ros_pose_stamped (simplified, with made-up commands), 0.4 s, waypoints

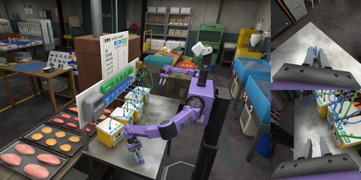R 428 -387 228, 7 76 -64, 100 -9 1, 28. L 353 487 24, -55 36 -75, 74 63 -24, 20. Base. Camera 104 1255 929, 32 -84 -43, -93 -37 3
right_pose: {position: {x: 0.4278, y: -0.3872, z: 0.2282}, orientation: {x: -0.668, y: -0.612, z: -0.314, w: 0.283}}
right_gripper: {position: 0.0282}
left_pose: {position: {x: 0.3528, y: 0.4868, z: 0.0244}, orientation: {x: -0.431, y: -0.831, z: -0.034, w: 0.350}}
left_gripper: {position: 0.0199}
base: {forward: 0.0000, left: 0.0000, turn_left: 0.000}

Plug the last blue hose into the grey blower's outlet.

right_pose: {position: {x: 0.4277, y: -0.3873, z: 0.2282}, orientation: {x: -0.668, y: -0.612, z: -0.314, w: 0.283}}
left_pose: {position: {x: 0.3563, y: 0.4880, z: 0.0196}, orientation: {x: -0.377, y: -0.863, z: -0.133, w: 0.308}}
base: {forward: -0.0001, left: 0.0000, turn_left: 0.000}
